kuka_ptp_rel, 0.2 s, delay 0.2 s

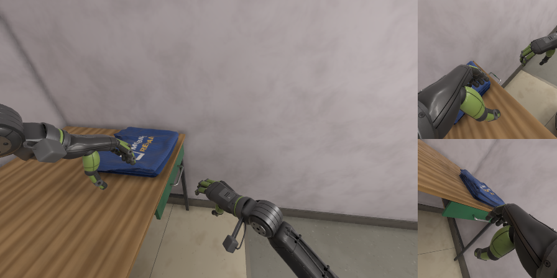R joints 14 22 -35 123 28 -52 2, 429 9 814, 34 36 -87, 60 63 50, 71, tips 15 4 124, 21 89 125, 4 90 125, -13 90 122, -28 91 109. L joints 86 79 -63 130 91 -70 29, 392 237 1007, 2 -11 -99, -89 44 -7, 70, tips 15 -4 124, 21 -89 125, 4 -89 125, -12 -89 122, -28 -92 108. Torso joints 334. Base. Head 0 36. Camera 108 2 1318, 81 0 -59, 0 -100 0

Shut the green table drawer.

R: PTP_REL {A1 0.57, A2 -0.55, A3 0.89, A4 5.62, A5 -2.81, A6 -8.96, A7 4.25}
R: GRIP(70.7)
L: PTP_REL {A1 0.18, A2 0.43, A3 0.26, A4 0.21, A5 0.51, A6 -0.20, A7 -0.15}
L: GRIP(70.1)
